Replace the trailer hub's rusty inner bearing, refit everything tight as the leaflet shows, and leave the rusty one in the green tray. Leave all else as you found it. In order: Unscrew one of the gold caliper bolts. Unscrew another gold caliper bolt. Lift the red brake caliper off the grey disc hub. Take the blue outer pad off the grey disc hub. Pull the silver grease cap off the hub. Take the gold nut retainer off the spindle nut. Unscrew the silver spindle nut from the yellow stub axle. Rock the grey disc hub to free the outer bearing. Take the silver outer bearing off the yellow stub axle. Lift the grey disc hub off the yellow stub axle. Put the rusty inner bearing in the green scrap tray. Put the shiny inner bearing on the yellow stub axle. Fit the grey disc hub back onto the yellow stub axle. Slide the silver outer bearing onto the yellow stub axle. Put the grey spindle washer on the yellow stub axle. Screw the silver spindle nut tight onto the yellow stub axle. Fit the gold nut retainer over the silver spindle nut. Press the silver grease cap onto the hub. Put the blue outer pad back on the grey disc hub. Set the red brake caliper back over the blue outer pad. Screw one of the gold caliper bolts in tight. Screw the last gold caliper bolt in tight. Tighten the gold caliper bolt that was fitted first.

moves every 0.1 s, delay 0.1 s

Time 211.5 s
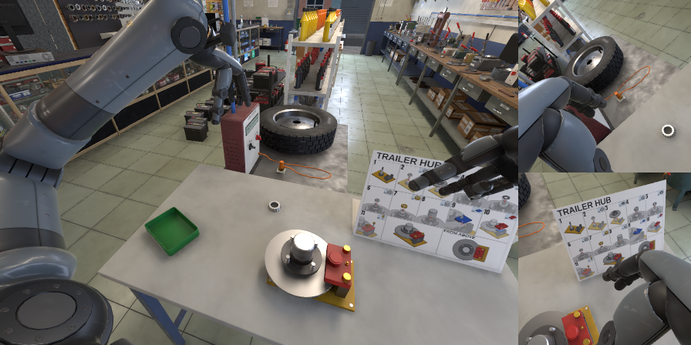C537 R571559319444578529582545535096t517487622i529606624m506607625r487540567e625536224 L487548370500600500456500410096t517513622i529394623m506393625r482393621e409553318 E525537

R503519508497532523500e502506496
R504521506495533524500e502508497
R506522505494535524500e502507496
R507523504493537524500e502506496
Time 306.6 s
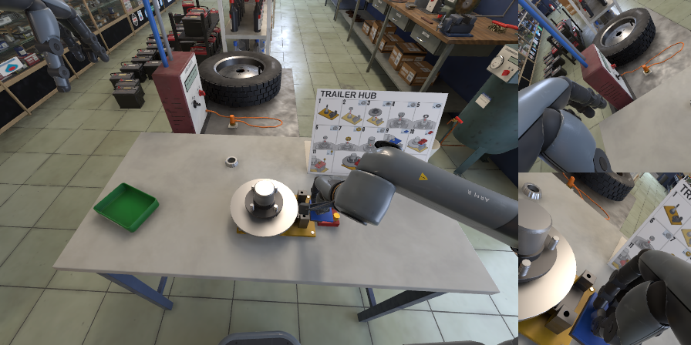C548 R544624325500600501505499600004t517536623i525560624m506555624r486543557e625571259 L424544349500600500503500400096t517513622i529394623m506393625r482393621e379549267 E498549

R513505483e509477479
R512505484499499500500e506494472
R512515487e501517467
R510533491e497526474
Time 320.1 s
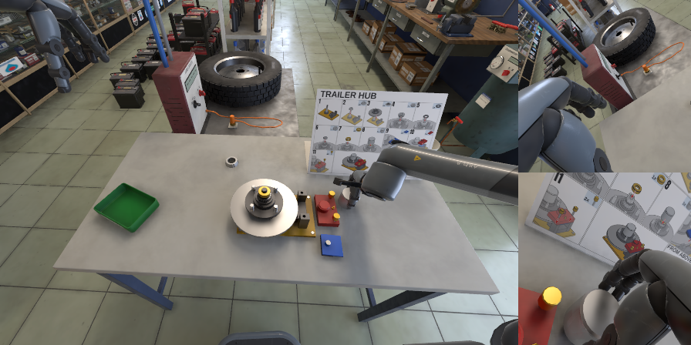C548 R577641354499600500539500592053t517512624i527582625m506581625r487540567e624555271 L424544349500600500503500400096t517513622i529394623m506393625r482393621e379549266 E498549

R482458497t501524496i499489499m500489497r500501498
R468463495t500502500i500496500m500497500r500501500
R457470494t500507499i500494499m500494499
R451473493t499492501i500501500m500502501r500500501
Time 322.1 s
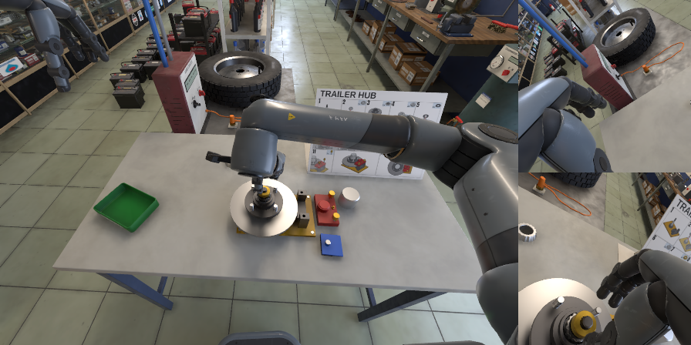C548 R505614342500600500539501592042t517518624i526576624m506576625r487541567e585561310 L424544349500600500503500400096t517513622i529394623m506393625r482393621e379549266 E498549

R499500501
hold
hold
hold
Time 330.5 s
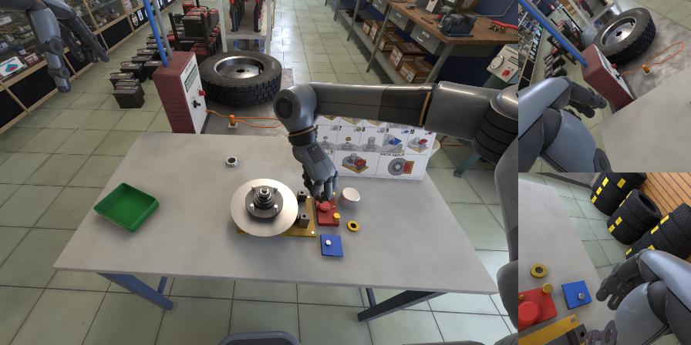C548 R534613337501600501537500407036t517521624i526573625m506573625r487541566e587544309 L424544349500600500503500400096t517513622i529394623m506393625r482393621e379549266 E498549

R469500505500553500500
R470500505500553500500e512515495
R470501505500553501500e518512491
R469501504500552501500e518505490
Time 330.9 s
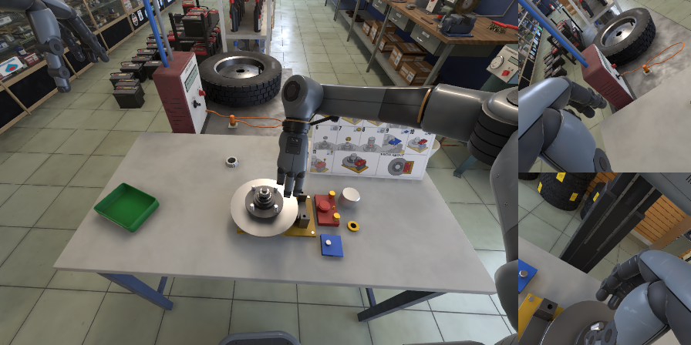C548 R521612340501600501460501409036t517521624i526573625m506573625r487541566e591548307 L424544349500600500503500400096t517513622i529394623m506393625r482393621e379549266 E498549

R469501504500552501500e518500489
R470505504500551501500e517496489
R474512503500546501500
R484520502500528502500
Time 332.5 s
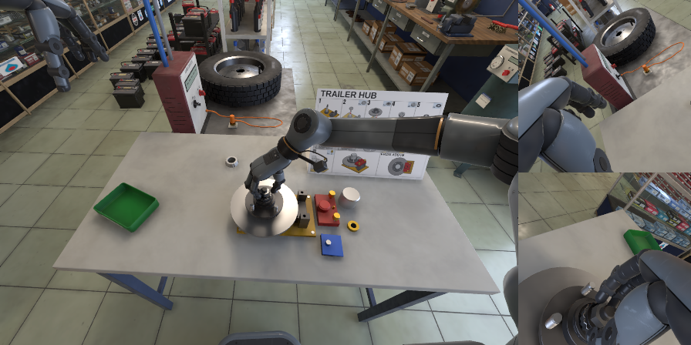C548 R506625343500600500403500477026t517525624i525568625m506568625r487541566e597552304 L424544349500600500503500400096t517513622i529394623m506393625r482393621e379549266 E498549

Rt500504500i500495500
Rt500504500i500499500
Rt500504500i500501500
Rt500502500
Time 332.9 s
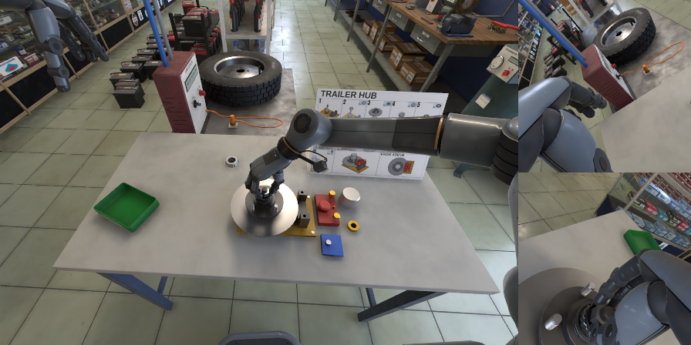C548 R506625343500600500403500477021t517529624i525565625m506567625r487541566e597552304 L424544349500600500503500400096t517513622i529394623m506393625r482393621e379549266 E498549

Rt500504499i500495499m500496499
Rt501515495i499489497m500491497r500500498
Rt503528488i499482494m500484493r500500497
Rt505539480i498478491m500478489r500500497
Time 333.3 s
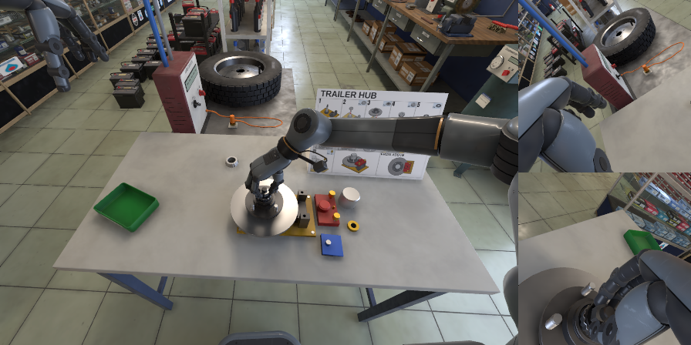C548 R506625343500600500403500477017t517532623i525563624m506567625r487541565e598552304 L424544349500600500503500400096t517513622i529394623m506393625r482393621e379549266 E498549

Ri498478491r500500497
Rt506542477i498476490m500475488r500500497
Rt507545472i498473488m500473486r500500497
Rt508549467i498470486m500470483r500500497
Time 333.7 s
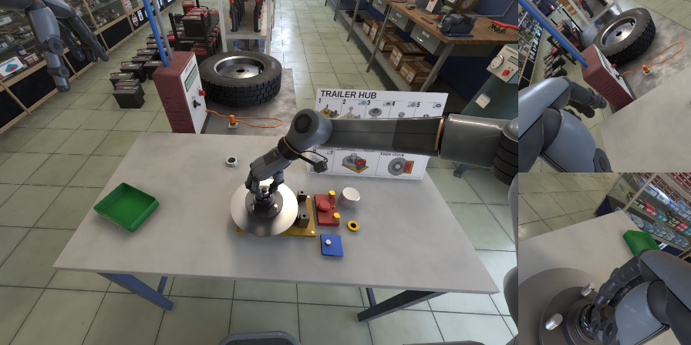C548 R506625343500600500403499478016t517533623i525563625m506567625r487541561e598552304 L424544349500600500503500400096t517513622i529394623m506393625r482393621e379549266 E498549

R500500502500494499500
R499500503500482499500r500501497
R497500505501474499500
R496500507501473499500
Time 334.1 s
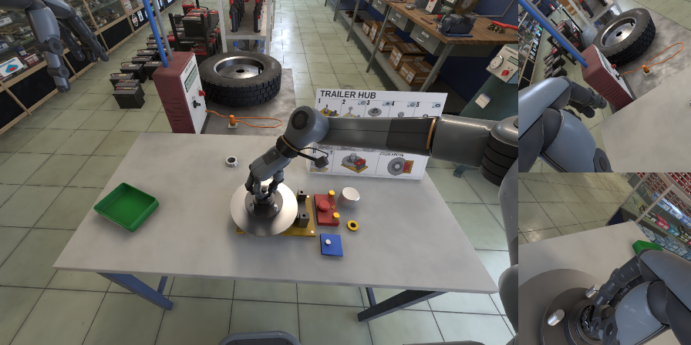C548 R506625343499600499410499456015t518534623i525562625m506568625r487541557e593555307 L424544349500600500503500400096t517513622i529394623m506393625r482393621e379549267 E498549

R495500507501472498500r500501499
R495500506502472498500
R494500505502472499500t505548467m500471484
R494500504501472499500
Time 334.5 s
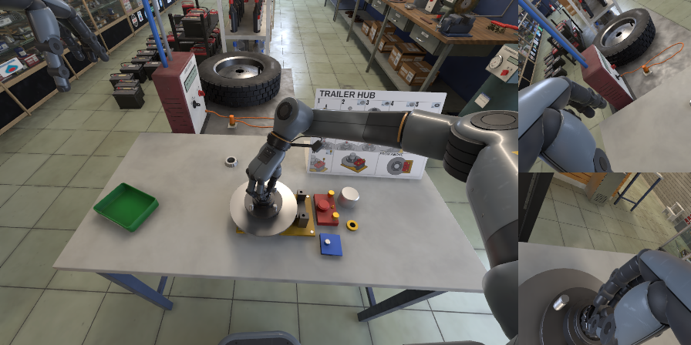C548 R505625343500600499435499424014t521534623i525562625m506567625r486542557e583556312 L424544349500600500503500400096t517513622i529394623m506393625r482393621e378549267 E498549

R493501504501472499500
R493501503501472499500
R492501501502472500500 L497501501
R492501501502471500500
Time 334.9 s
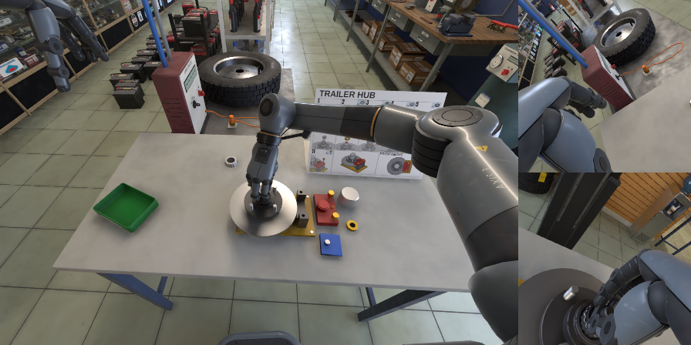C548 R505625343500600499471499404014t521534623i525562625m506567625r486542557e572557315 L424544349500600500503500400096t517513622i529394623m506393625r482393621e378549267 E498549

R492501500502466500500
R492501499502459500500
R492501498501453500500
R492501497501450500500
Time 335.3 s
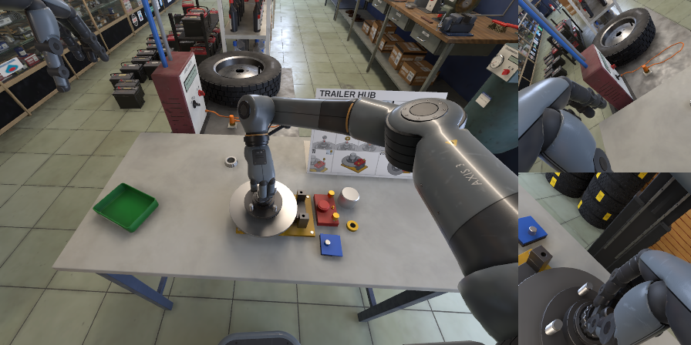C548 R505625343500600499529499404014t522534623i525562625m506567625r486542557e559554316 L424544349500600500503500400096t517513622i529394623m506393625r482393621e378549266 E498549

R493501496502461500500
R493501495501481500500
hold
hold
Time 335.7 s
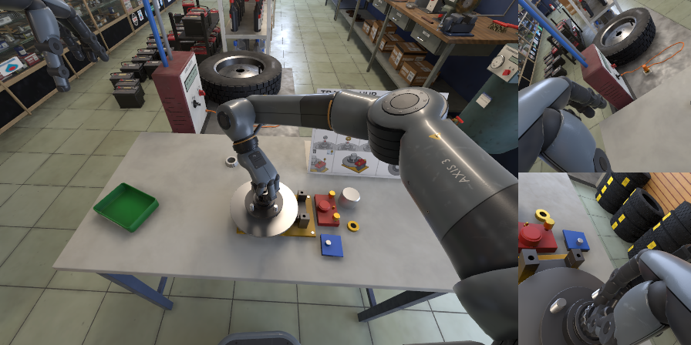C548 R505625343501600499560499420014t522534623i525562625m506567625r486542557e555552316 L424544349500600500503500400096t517513622i529394623m506393625r482393621e378548266 E498549

R495501495
L498500498
hold
R495501497501487501500t503544472i498474488m500474486r500501500
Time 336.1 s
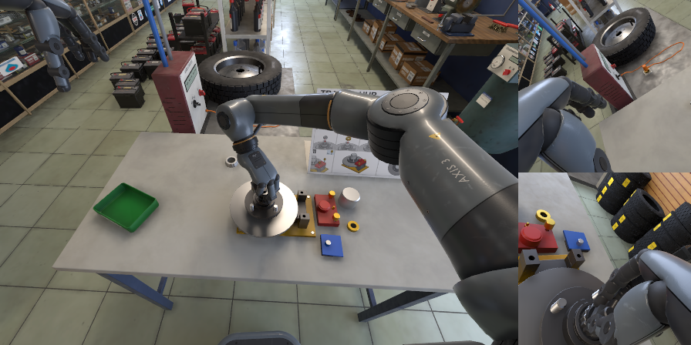C548 R505625343501600500560499420014t522534623i525562625m506567625r486542557e555551316 L425544349500600499503499400096t517513622i529394623m506393625r482393621e379549266 E498549

R497501499501467501500t501539478i498478490m500477489e490486500
R498501500501453501500t500533484i498481493m500480491 Le500500500
R498501499501448501500t500530486i499483494m500482492
R498501498501447501500t501528487i499485494m500483492
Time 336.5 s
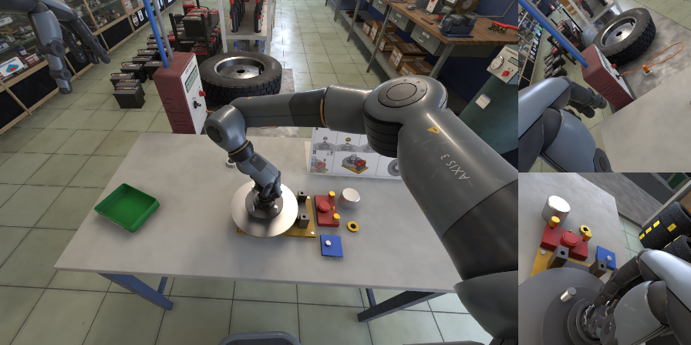C548 R506625344500600500595500468014t521534622i525562625m506567625r486543556e553545317 L425544349500600500503500400096t517513622i529394623m506393625r482393621e379549266 E498549

R499501497501447501500t500526489m500483493
R499501496501448501500t500524490i499487495m500484493e511473496 L501499500
R500501495500448501500m500485494e515473495
R500501495500447501500t499523491i499488496
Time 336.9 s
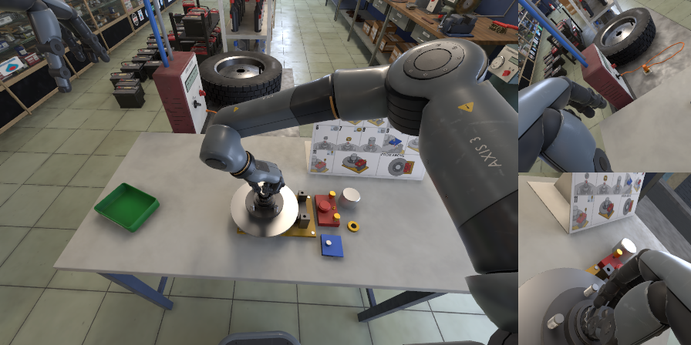C548 R505625344500600500590500544014t522534622i525561624m506567625r486543556e557534315 L425544349501600500503500400096t517513622i529394623m506393625r482393621e379549266 E498549

R501501495500447501500
R502501495500448501500t499522491i499489496m500486494
R502501495500448501500
R502501495500448501500
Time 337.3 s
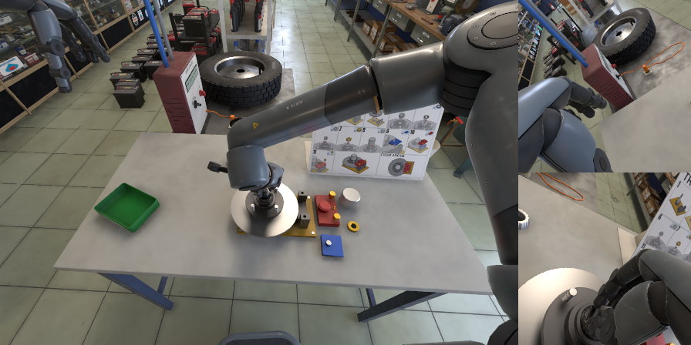C548 R505625344499600500532500595014t521534623i525562624m506567625r486543556e570526311 L425544349501600500503500400096t517513622i529394623m506393625r482393621e379549266 E498549

R503501495500448501500
R503501496500449501500e534490484
R503501496500450501500e526489484
R503500497500459501500t500512496i499494498m500492497
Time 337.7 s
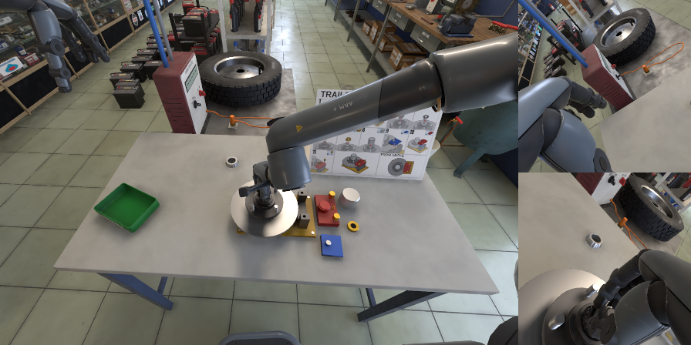C548 R505625343500600500457500590014t520534622i525562624m506568625r486543556e583521305 L425544349500600500503500400096t517513622i529394623m506393625r482393621e379549267 E498549

R502500499500476501500t501501500i500499500m500499500 L500500499
R501500500500490501500t501499500i500501500m500501500
Rt500498500i500502500
R501500500500500500500t500498500i500502500m500502500
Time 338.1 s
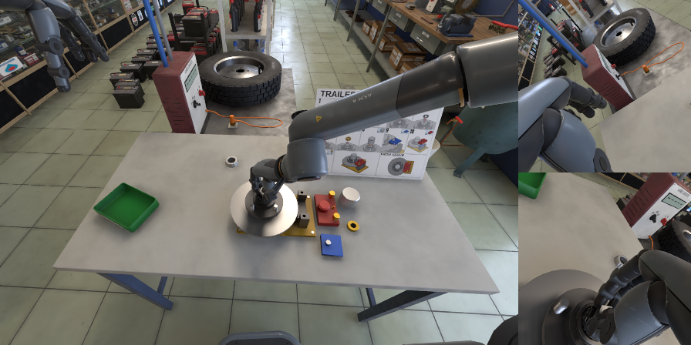C548 R505625343500600500438500579017t521532623i525564625m506569625r486543556e585519303 L425544349500600500503500400096t517513622i529394623m506393625r482393621e379549267 E498549

Rt500497500i500502500m500503500
Rt498492501i501507500m500506500r500499503 L500500500
Rt497492501m500503500r500499505
Rm500500499r500499505
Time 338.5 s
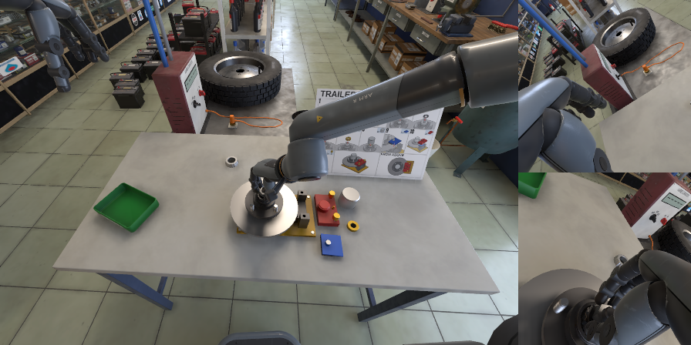C548 R505625343500600500438500579030t520525623i526570625m506574625r487542559e585519303 L424544349500600500503500400096t517513622i529394623m506393625r482393621e379549266 E498549

R500500499500503500500t498497500r500499505
R501501501499521499500t498498500r500499504
R502501504499541499500m500499500r500499504
R500500504500550499500r500499503
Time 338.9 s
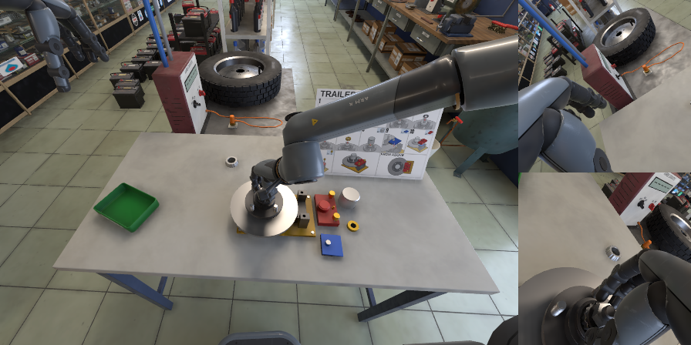C548 R506625344500600499466501594033t517522624i526571625m506572624r487541565e583523305 L424544349500600500503500400096t517513622i529394623m506393625r482393621e379549266 E498549

R499500502500552499500
R499500501500552499500
R499500501500552498500
R499500501500552498500
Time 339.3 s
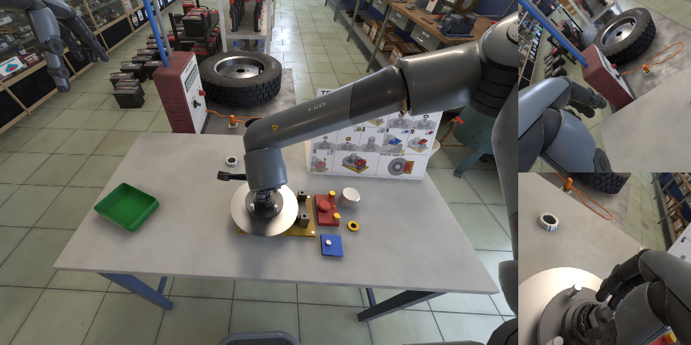C548 R506625344499600500542501591033t517522624i526571625m506572624r487540567e570528312 L424544349500600500503500400096t517513622i529394623m506393625r482393621e379549266 E498549

R500500500499552499500e465517510
R500500500499552499500
R500500501500552499500
R500501501500551499500
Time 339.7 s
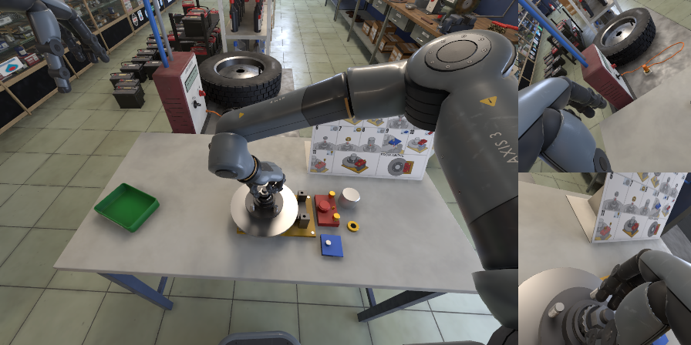C548 R505625344499600501594501533033t517522624i526571625m506572624r487540567e558537316 L424544349500600500503500400096t517513622i529394623m506393625r482393621e379549266 E498549

R500501501499551499500
R501500501499551499500
R501500500499551500500
R501500500500551500500
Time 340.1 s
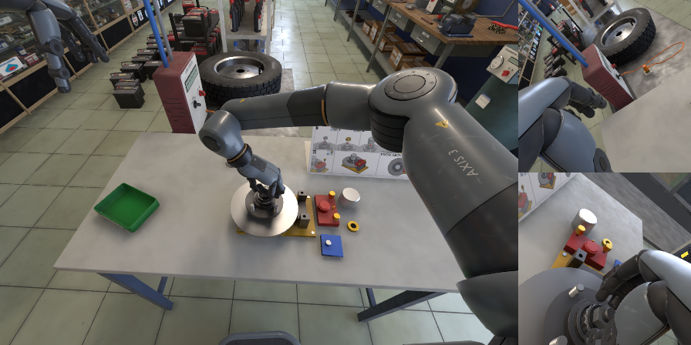C548 R505625344500600500590500457033t517522624i526571625m506572624r487540567e554547317 L424544349500600500503500400096t517513622i529394623m506393625r482393621e379549266 E498549

R502500500500551499500
R501500500500551500500
R501500500500551500500
R502500499500551500500
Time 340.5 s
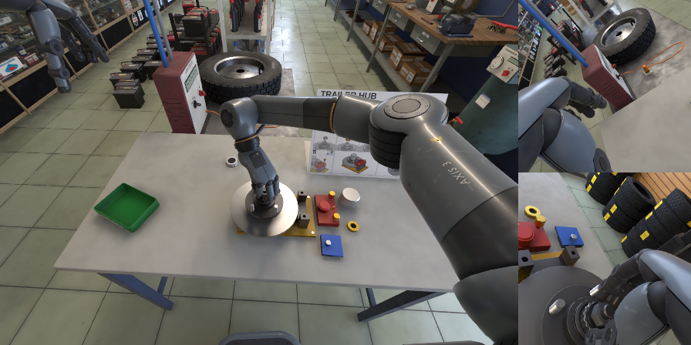C548 R505625344500600501534500406033t517522624i526571625m506572624r487540567e559556316 L424544349500600500503500400096t517513622i529394623m506393625r482393621e379549266 E498549

R502500499500551500500
R501500499500551500500
R501500499500551501500
R501500498500551501500
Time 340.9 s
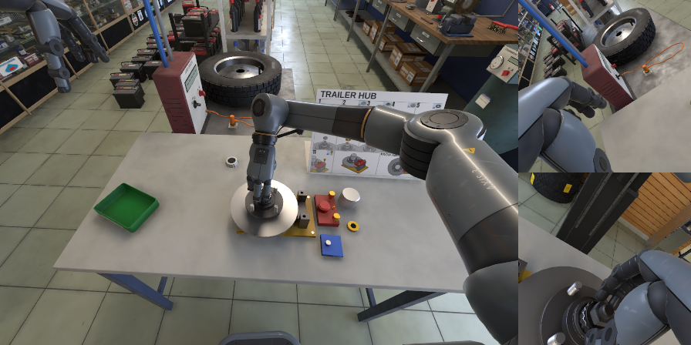C548 R506625344501600500458501409033t517522624i526571625m506572624r487540567e576559313 L424544349500600500503500400096t517513622i529394623m506393625r482393621e379549266 E498549

R501500498500551501500
R500499498501552501500
R500499498501551501500
R500499497500551501500
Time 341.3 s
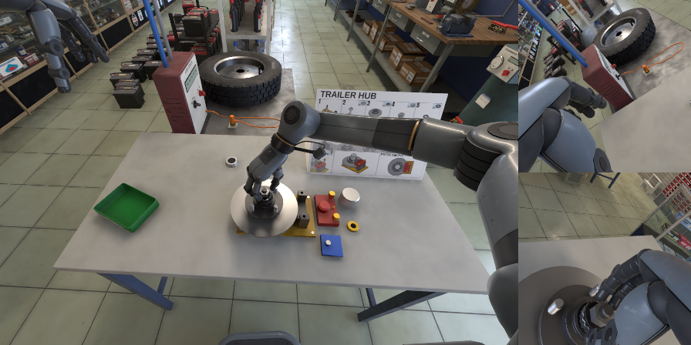C548 R506626343501600499406501465033t517522624i526571625m506572624r487540567e595558305 L424544349500600500503500400096t517513622i529394623m506393625r482393621e379549266 E498549

R499499497500548501500t500503500i500497500m500497500
R499499498501531501500t500505500i500495500m500495500
R499499499501513501500t500505500m500495500
Rt500505500i500495500m500495500
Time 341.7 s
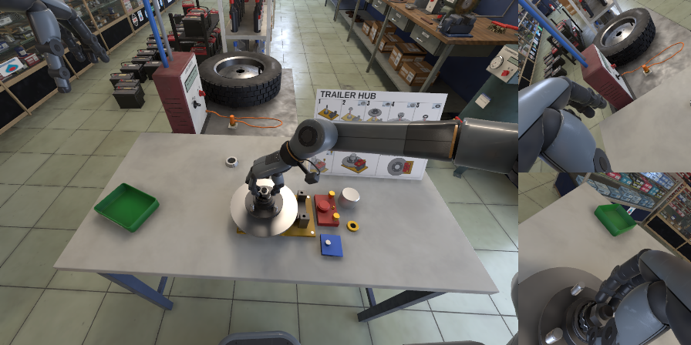C548 R506626343500600499401501514024t517526624i525567625m506567624r487540567e602551300 L424544349500600500503500400096t517513622i529394623m506393625r482393621e379549267 E498549

Rt500504500i500495500m500495500
Rt500504500i500499500m500499500
Rt500504499i500498499m500498499
R501500499500496500500t501514496i499493498m500493497r500500497
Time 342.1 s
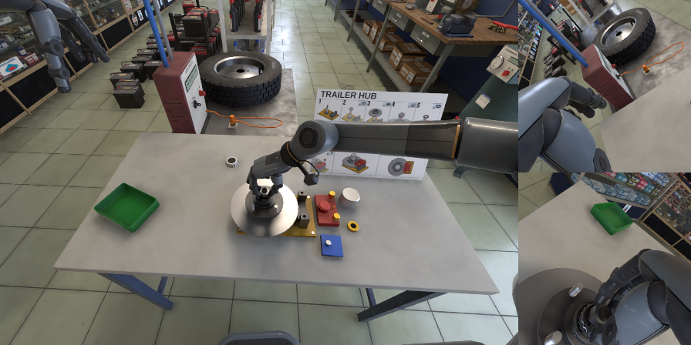C548 R506626343500600499401500514020t517529624i525566625m506566625r487540567e602551300 L424544349500600500503500400096t517513622i529394623m506393625r482393621e379549266 E498549

R501500500500478500500t502522492i499488496m500488495
R501501501501459499500t502524491i499487496m500486494r500500497
R500501501501450500500r500500497
R500500502500449500500t502522492r500500497
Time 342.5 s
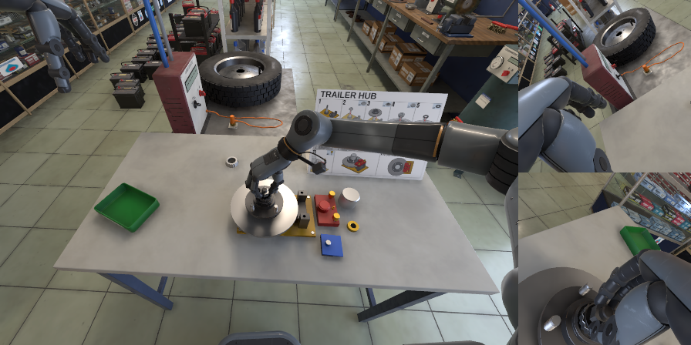C548 R506625343500600500407500463017t517531623i525564624m506566625r487540563e596558305 L424544349500600500503500400096t517513622i529394623m506393625r482393621e379549266 E498549

R500501502500449499500r500500497
R500501502501448499500r500500497
R500501502501448499500
R499501502501448499500m500485493r500501497
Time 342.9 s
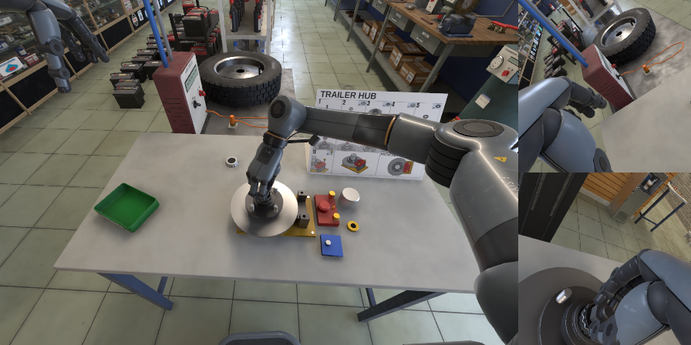C548 R506625343499600500460499408017t517531623i525564624m506566625r487540559e577560313 L424544349500600500503500400096t517513622i529394623m506393625r482393621e379549266 E498549

R499501502501448499500
R499501502502448499500
R499501502502448499500r500501499
R499501502502448499500
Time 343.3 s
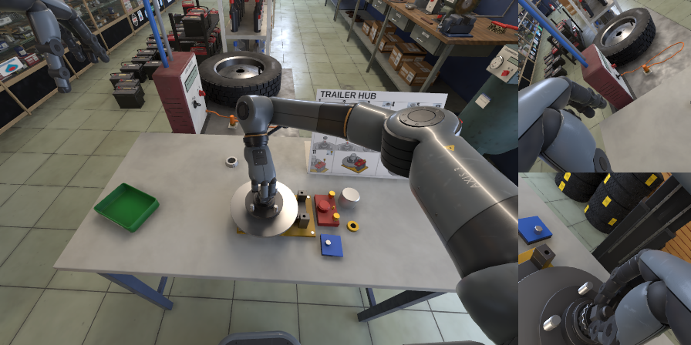C548 R505625344499600499536500407017t517531623i525564624m506566625r487542557e560557317 L424544349500600500503500400096t517513622i529394623m506393625r482393621e379549266 E498549

R499501502502448499500e477479502
R500501502502448500500e484469500
R500501502502448500500
R500501501502448500500
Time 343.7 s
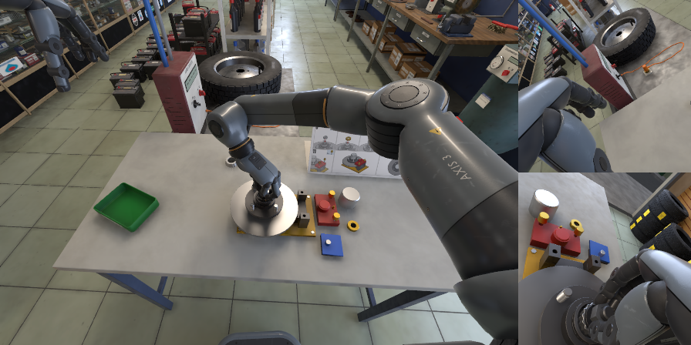C548 R505624344500600499591500459017t517531623i525564624m506567625r486542557e553546317 L424544349500600500503500400096t517513622i529394623m506393625r482393621e379549267 E498549

R500501501502448501500
R500501501501448501500
R500501500501449501500
R501501499501449501500
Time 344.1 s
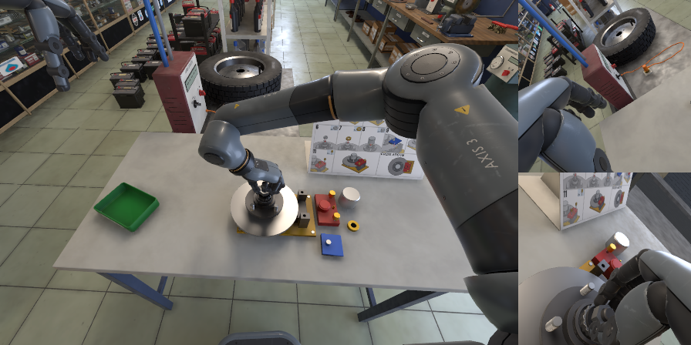C548 R505624344499600500593500536017t517531623i525562624m506566625r486542557e557536315 L424544349500600500503500400096t517513622i529394623m506393625r482393621e379549267 E498549

R501501499501449501500i499491497r500501500
R502500498500449501500
R503500498500449501500 L502499500
R503501498500449501500
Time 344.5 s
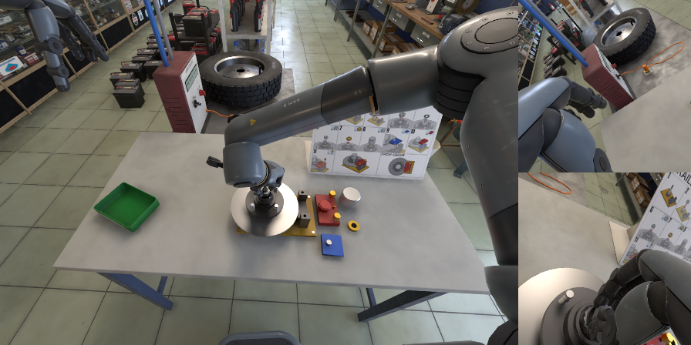C548 R505624344500600500541500591016t518531623i525562624m506566625r486543556e569527312 L425544349501600500503500400096t517513622i529394623m506393625r482393621e380549267 E498549

R504500499500449501500
R504500499500449501500
R504500500500452501500e534492484
R504501500500455502500t499520493i500493498m500486494e523492487
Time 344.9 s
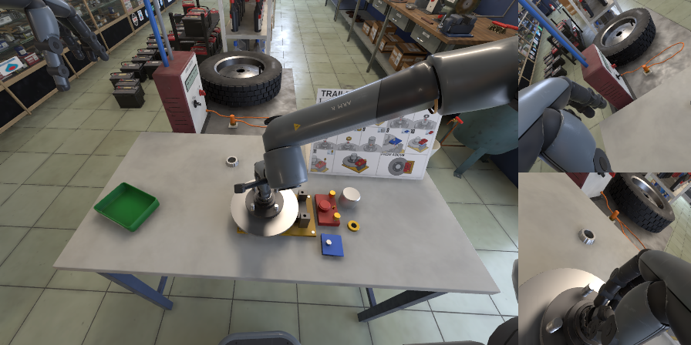C548 R505625344501600500466501594016t519531623i525562624m506566625r486543557e584524306 L425544349501600500503500400096t517513622i529394623m506393625r482393621e379549267 E498549

R503500501500468502500t499509498i500496499m500493498
R503500502500485501500t500499500i500500499m500499500
R502500503500496501500i500501500m500501500
Rt500498500i500502500m500502500
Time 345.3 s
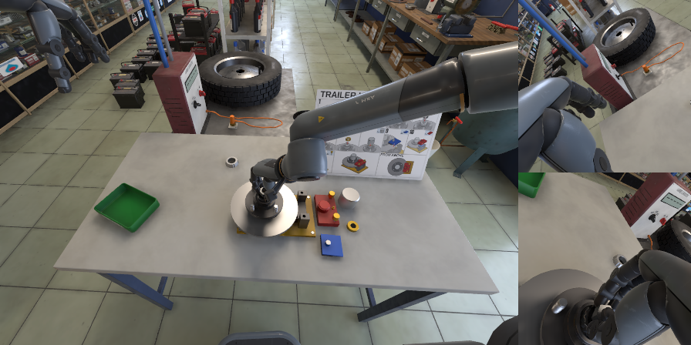C548 R506625344500600500438500578019t519529623i525563624m506567625r486543557e587522303 L425544349500600500503500400096t517513622i529394623m506393625r482393621e379549267 E498549

Rt499498500i500502500m500503500
Rt499496500i500504500m500504500 L500500500
Rt499493500i501506501m500504500r500498504
Rt498493500m500502500r500497506
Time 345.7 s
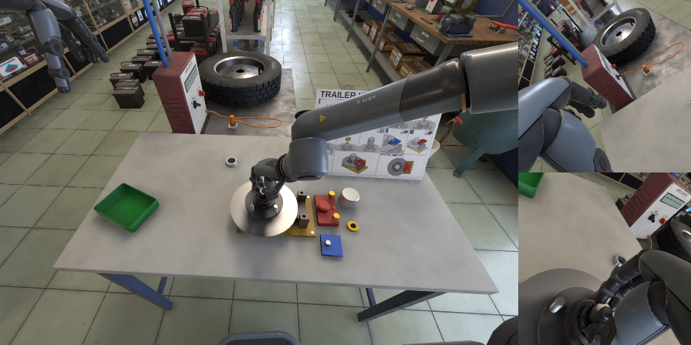C548 R506625344500600500439500579028t518525624i525568624m506571625r486542557e587522303 L424544349500600500503500400096t517513622i529394623m506393625r482393621e379549266 E498549

R500500499499502500500t498497500r500498507 L500500500
R500501499499519499500r500499506e502513504
R499501500499539499500i500501500
R499499502500550499500r500500502
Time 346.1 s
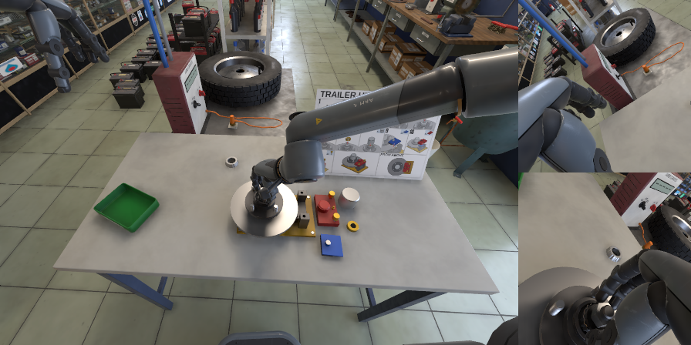C548 R506626344500600498464501593033t517521624i526571625m506572625r487540566e587526305 L424544349500600500503500400096t517513622i529394623m506393625r482393621e379549266 E498549

R498499501500552499500
R498500501500552499500
R499500501500552498500
R500499501500552498500
